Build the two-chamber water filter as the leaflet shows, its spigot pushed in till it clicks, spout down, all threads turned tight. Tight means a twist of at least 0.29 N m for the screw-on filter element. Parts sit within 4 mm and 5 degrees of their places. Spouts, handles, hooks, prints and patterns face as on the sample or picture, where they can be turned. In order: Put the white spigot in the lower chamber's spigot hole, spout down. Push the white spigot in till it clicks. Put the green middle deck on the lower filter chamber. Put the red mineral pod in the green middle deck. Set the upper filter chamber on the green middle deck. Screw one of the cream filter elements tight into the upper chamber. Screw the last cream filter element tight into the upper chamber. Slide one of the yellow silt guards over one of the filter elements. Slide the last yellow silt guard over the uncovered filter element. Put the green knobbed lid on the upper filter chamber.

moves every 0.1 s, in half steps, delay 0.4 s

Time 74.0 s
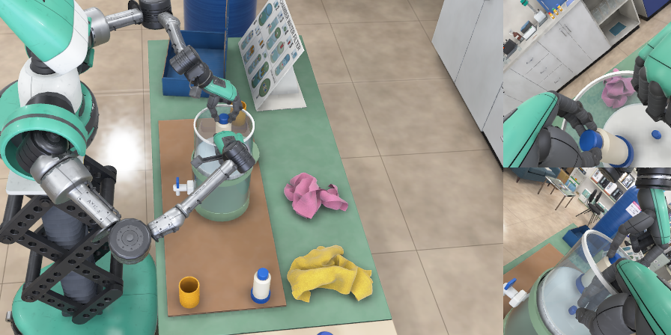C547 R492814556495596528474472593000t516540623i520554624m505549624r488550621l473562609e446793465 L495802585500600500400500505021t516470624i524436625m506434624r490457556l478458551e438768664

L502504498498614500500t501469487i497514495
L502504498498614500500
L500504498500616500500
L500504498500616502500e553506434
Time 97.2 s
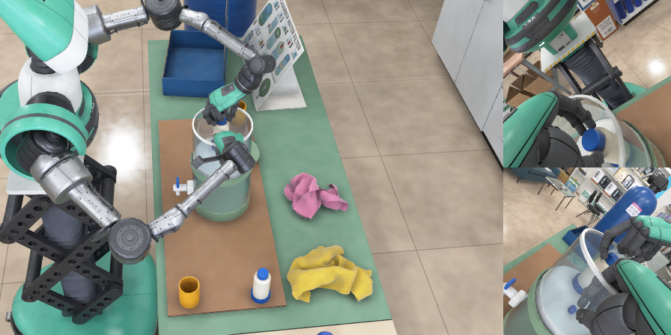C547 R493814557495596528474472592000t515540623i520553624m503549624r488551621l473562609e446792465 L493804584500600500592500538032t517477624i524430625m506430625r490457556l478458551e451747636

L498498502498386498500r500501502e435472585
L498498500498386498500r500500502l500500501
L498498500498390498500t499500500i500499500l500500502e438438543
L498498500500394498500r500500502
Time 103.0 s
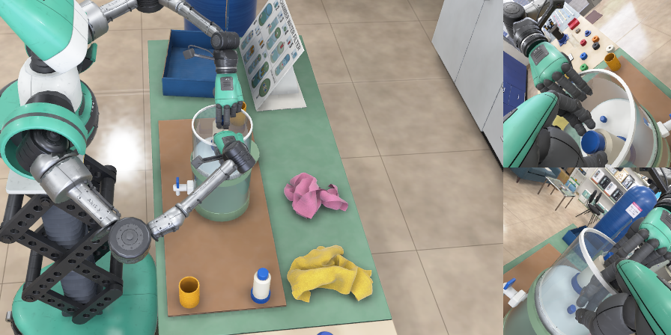C547 R493814557495596528474472592000t516539624i522553624m505549624r487551621l473562609e445792465 L494804585500600500471499596034t518479624i524430625m505430625r490459559l478459554e432753670

L500498498500404500500r500500502
L500498500500400500500
L502496500500398498500r500500501e539464437
L502498500502406498500
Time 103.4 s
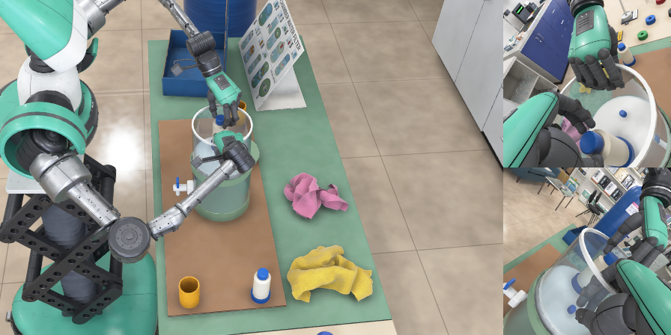C547 R493814557495596528474472592000t516539624i522553624m505549624r487551621l473562609e445792465 L493804585500600500419500559035t515478624i524429625m506429625r490459564l478460558e429744670

L502498500502440498500
hold
hold
hold
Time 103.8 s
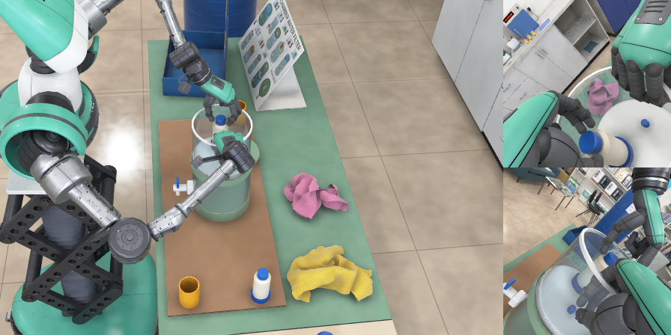C547 R493814557495596528474472592000t516539624i522553624m505549624r487551621l473562609e446793465 L493804584500600499400500494035t515478624i524428625m506428625r490459566l478460559e436737659

hold
Lt500504500i500496500m500496500
Lt500508500i500492500m500492500
L498500500500498500500
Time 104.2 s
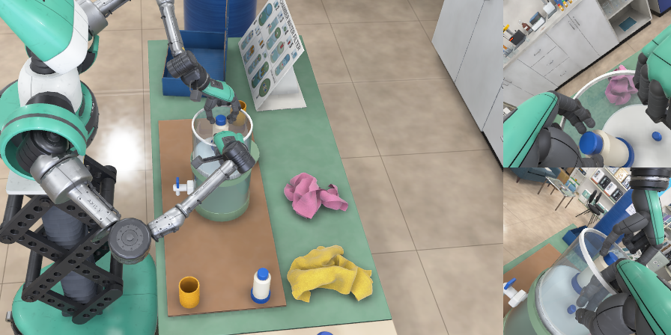C547 R493814557495596528474472592000t516539624i522553624m505549624r487551621l473562609e446793465 L494804584501600500403501477035t515478624i524428625m506428625r490459566l478460559e437737656

hold
hold
hold
L500498500
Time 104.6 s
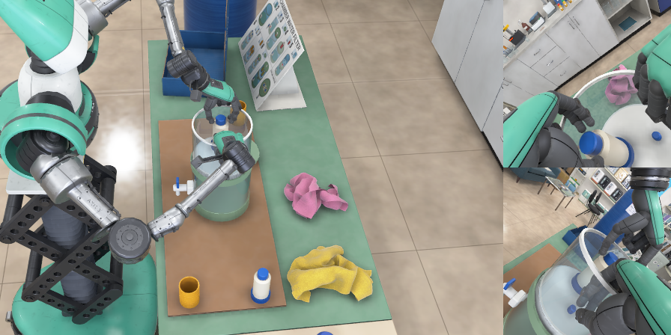C547 R493814556495596528474472592000t516539624i522553624m505549624r487551621l473562609e446793465 L494804584500600500403500477046t515483624i524423625m506423625r490459566l478460559e438737656

hold
L500500500502500500500
L500504500506496503500
L500508498510492504500
L501512496517486507500
Ri498478487m500491495 L501516496525482508500
L501520496527480508500
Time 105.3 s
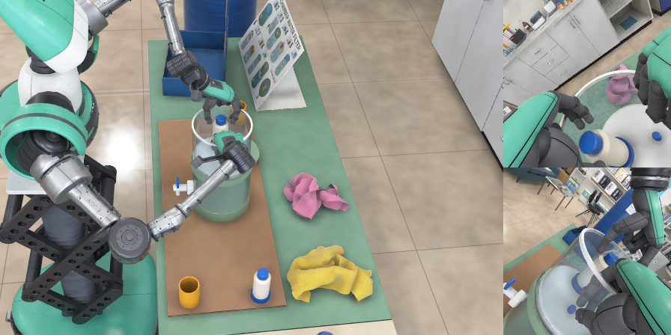C547 R493814557495596528474472592000t516539624i522553624m505549624r487551621l473562609e446793465 L493804584500600501403500476051t515486624i524420625m506420625r490459566l478460559e438737655

L501518496525480508500e525494433
Ri499478488m498489494 L500514498519484507500
L500508500513490504500m500499500
L500504502
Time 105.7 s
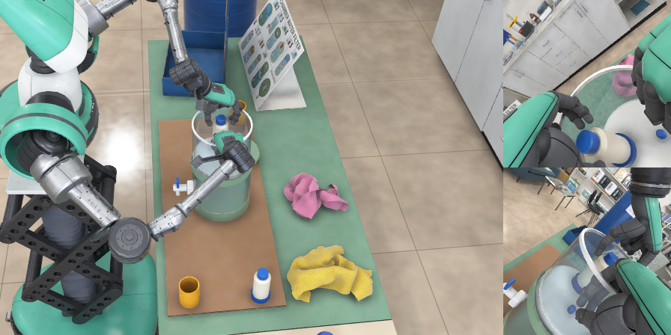C547 R493814557495596528474472592000t516539624i521553624m506549624r487551621l473562609e446793465 L493807584494599513406499466051t515486624i524420625m506420625r490459566l478460559e443736645

Rm497487492 L500502502502498500500
L500500502
Rm498489493
Rm500492495 Lt500499500m499500500
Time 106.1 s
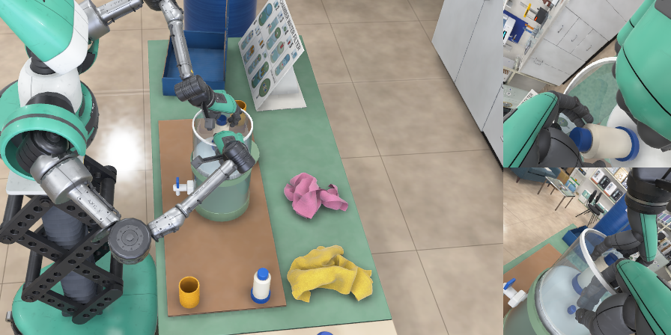C547 R493814557495596528474472592000t516539624i521553624m508549624r487551621l473562609e446793465 L493809584489596525410500457051t515486624i524420625m507421625r490459566l478460559e446735637

L502500500t500494500i500506500m500506500
L504500503t500488500i500512500m500512500
L504502503t500488500i500512500m500511500
Lt500496499i499500500m500500499
